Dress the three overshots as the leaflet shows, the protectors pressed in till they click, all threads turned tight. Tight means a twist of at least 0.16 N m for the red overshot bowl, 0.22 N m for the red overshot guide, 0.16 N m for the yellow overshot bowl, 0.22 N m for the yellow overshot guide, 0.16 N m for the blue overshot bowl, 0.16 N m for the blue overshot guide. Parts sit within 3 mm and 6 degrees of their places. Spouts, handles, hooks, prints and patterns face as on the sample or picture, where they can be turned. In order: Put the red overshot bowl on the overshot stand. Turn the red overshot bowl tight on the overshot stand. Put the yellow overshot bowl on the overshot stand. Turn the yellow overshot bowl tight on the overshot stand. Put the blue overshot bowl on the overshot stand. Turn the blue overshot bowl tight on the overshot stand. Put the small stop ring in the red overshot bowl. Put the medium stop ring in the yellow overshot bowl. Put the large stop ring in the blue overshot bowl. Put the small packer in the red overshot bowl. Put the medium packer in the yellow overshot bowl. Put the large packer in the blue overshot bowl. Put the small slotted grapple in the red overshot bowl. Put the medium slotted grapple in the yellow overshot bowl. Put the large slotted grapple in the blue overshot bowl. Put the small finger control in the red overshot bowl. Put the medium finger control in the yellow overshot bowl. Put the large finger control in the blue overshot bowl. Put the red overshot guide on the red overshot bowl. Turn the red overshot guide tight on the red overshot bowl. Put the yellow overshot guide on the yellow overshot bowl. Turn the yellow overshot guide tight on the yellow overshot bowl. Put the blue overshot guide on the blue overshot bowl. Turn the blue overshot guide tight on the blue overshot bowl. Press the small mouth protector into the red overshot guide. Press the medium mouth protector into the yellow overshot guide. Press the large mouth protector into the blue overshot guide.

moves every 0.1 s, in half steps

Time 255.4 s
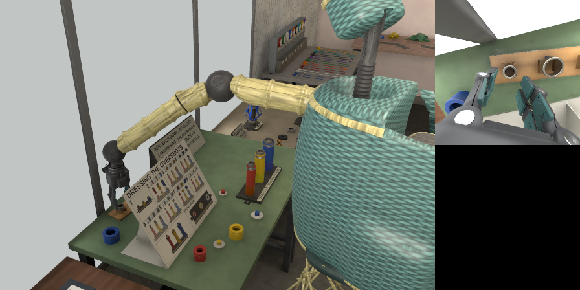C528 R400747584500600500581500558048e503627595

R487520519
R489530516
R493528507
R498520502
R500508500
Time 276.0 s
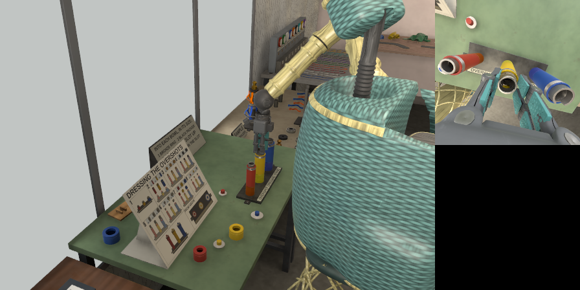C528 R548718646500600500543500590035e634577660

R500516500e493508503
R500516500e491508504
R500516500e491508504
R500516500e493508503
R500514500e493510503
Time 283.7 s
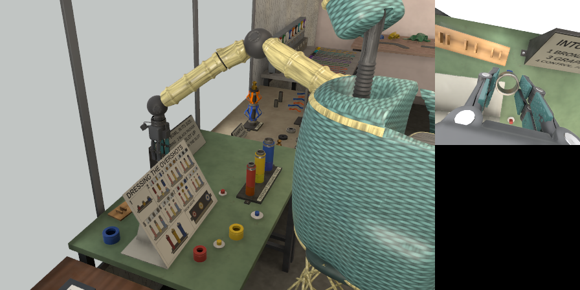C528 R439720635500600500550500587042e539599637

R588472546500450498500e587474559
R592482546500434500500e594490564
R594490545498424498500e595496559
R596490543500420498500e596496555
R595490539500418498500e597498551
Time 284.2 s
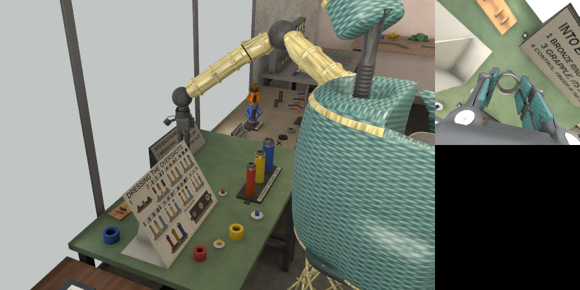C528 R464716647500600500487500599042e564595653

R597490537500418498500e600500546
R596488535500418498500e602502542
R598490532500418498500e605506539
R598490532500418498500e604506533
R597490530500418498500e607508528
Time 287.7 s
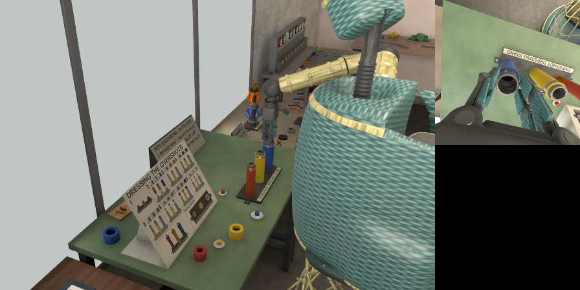C528 R560716674500600500458500409042e674620662

R500516498
R502518500
R502518500
R502518498500500500500
R500518498
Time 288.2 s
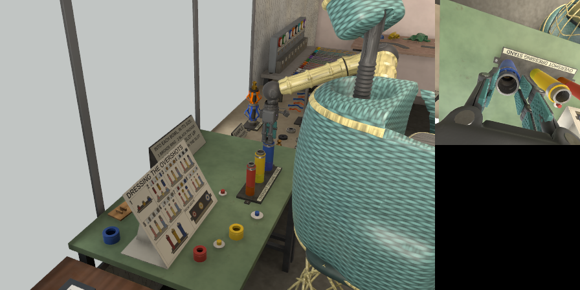C528 R560719674500600500458500409042e673620662

R500518498
R500518500
R500518500
R500520498
R500514498
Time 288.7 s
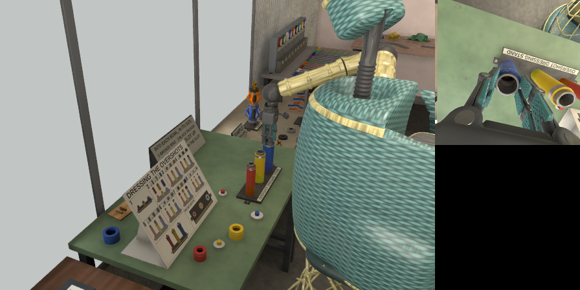C528 R560721674500600500458500409043e672619663

hold
hold
R500506498
R500500498500500500511
hold
hold
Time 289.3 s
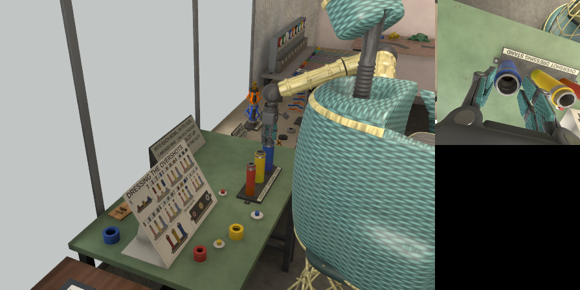C528 R560721674500600500458500409054e672620663

hold
R500494498
R500480498
R497464493500500500513
R483454467
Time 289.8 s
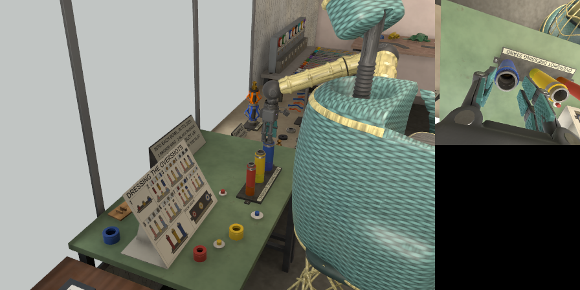C528 R559716673500600500458500409054e673619662

R468456437500498500500e481482506
R455474415500496498500e458474514
R449492404500496498500
R449500402500494500500
R449502402498494502500
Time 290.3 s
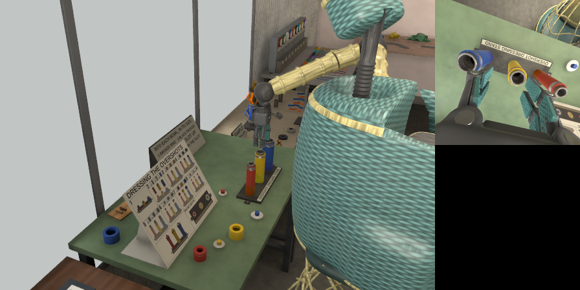C528 R547712649500600501461501408067e661611666

R451502401498494502500e415464514
R451504403498494500500e409466513
R449504402500494500500e400468511
R446502400500494500500e394472508
R448502400498492500500
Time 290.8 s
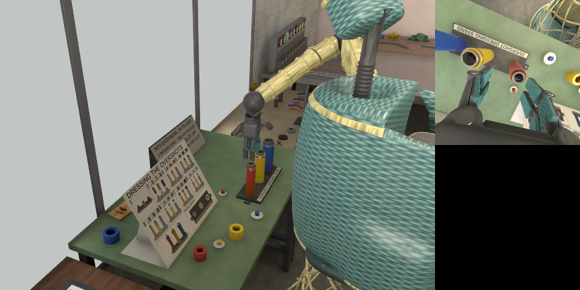C528 R534713623501600501467501406067e635602669

R451504401498492502500
R451508401498494502500e385482493
R449510402498494500500e382490490
R449518404498494500500e377498485
R450526406498494502500e376504479
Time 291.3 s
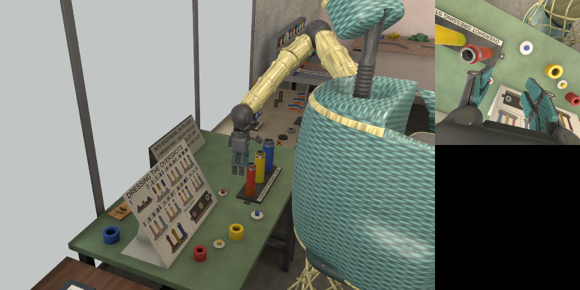C528 R522716597501600500472501404067e602597667

R450532408498494502500e377512475
R452538407500492500500e374520469
R452538409500492500500e380526466
R452538409498494502500e384528459
R452538407498494502500e387530454
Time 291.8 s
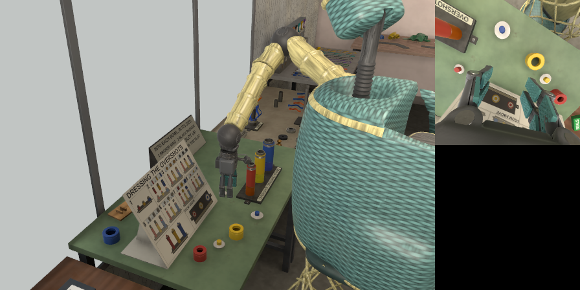C528 R509726572500600500478501402067e568602657

R452538407498494502500e390534448
R452538407498494500500e396538444
R450538410500494500500e399540440
R452538409500492502500e404540435
R454538409e412540435
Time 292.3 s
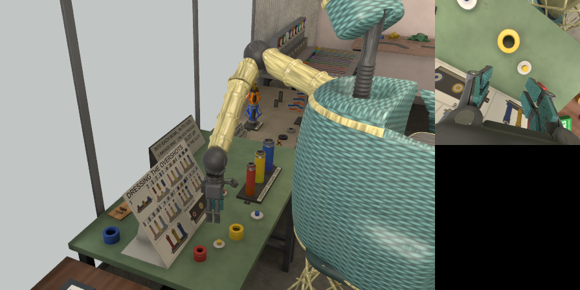C528 R497736547501600501484501401067e540611641

R454538409498494502500e418544430
R452538409e424544431
R456536417500496500500e432542431
R461532426e443538437
R471522444498498502500e460524453
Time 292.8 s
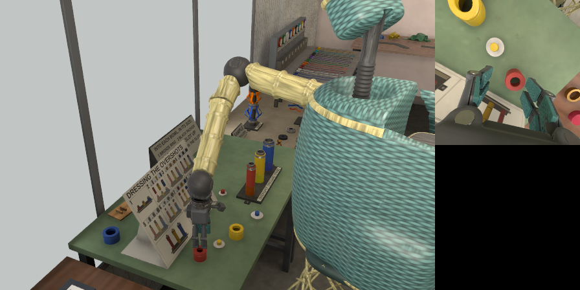C528 R485746525501600500488501401067e520622623

R483514467e479516474
R493506487e492508489
Re500506500
R500498500500500500500
R500498500
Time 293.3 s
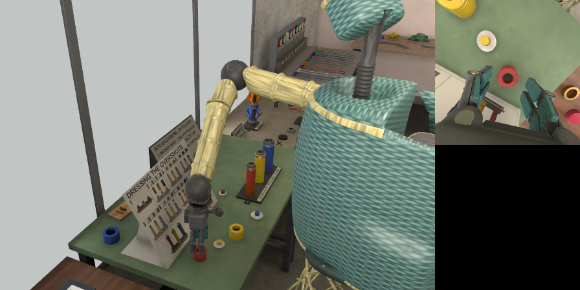C528 R484747522500600500488500401067e517625619

hold
R500502502
R500512502
R500524500
R502536498e495528497
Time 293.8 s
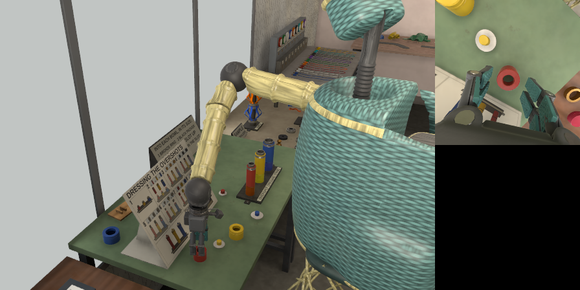C528 R484751522500600500488500401067e516626619

R504542497e495536495
R504536497
R502524498
R500510500
R500504500
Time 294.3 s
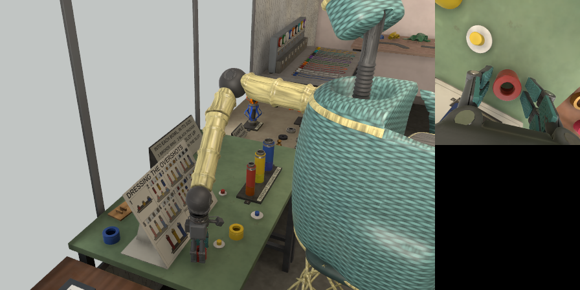C528 R485757522500600500488500401067e515632617

hold
R500500500500500500471
hold
hold
hold
hold
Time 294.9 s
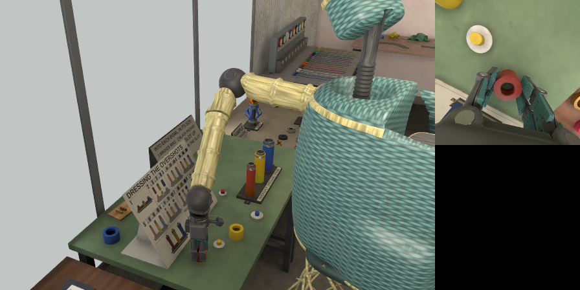C528 R485758522500600500488500401047e515632617

hold
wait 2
R500482498
R502462502e508476511
R512440520e521456526
R524428540500498500500e537442544
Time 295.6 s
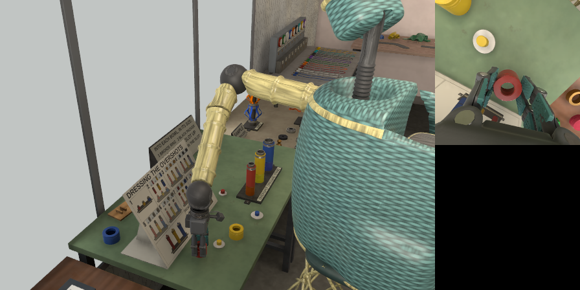C528 R486751523500600500488500401047e517627620

R534434563500496500500e552438559
R543452577500494500500e564450567
R547460585500492500500e572454570
R547460585500492498500e575454565
R547460585502492498500e579454564
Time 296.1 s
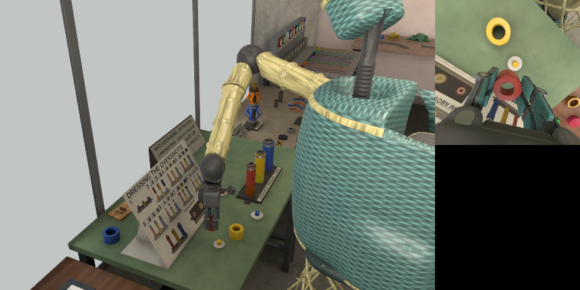C528 R496737543499600500494500400047e535613637

R547460585502492498500e585456561
R547460587500492500500e595456561
R549460586500492500500e598458555
R549458584502492498500e599460550
R549460584502492498500e605464547
